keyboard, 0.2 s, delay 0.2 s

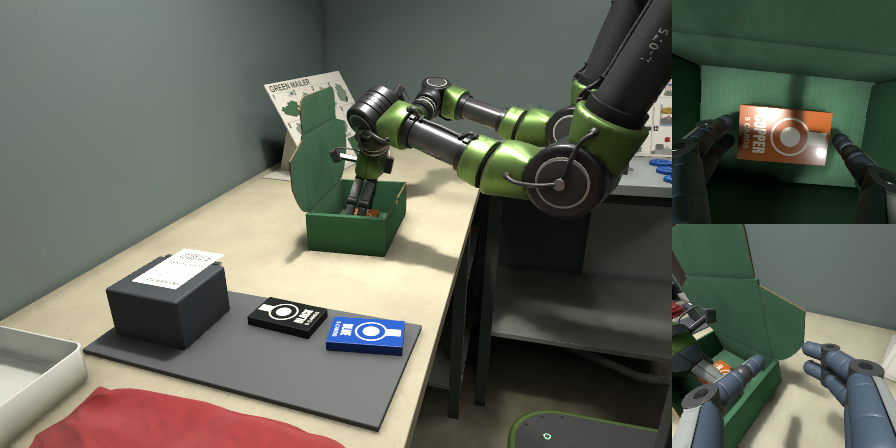R 60 240 1116, -90 34 -28, -30 0 95, 40, tips 0 -29 146, 12 28 147, -12 28 147. L 37 356 947, -20 98 6, 29 0 96, 107, tips 0 63 145, 12 -62 147, -12 -62 147. Base. Camera 393, -2 37 93, 100 4 0

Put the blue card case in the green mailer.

R> x1 L> d6 r38 s1
